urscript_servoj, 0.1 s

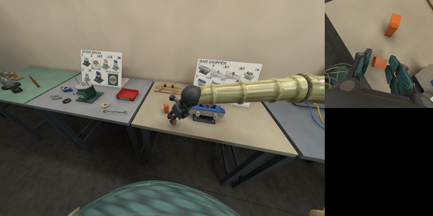R joints 110 33 76 130 -99 -63 -124, 580 56 63, 29 28 -91, 69 -72 0, 48. Torso joints 537. Base. Camera 132 20 532, 72 18 -67, 24 -97 0
servoj([1.9252, 0.5847, 1.3200, 2.2623, -1.7256, -1.0913, -2.1647])
rq_move(146)
set_torso([0.537])
set_base([0.000, 0.000, 0.0000])

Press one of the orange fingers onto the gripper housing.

servoj([1.9077, 0.5823, 1.3037, 2.2655, -1.7592, -1.0815, -2.1521])
set_base([0.000, 0.000, -0.0002])
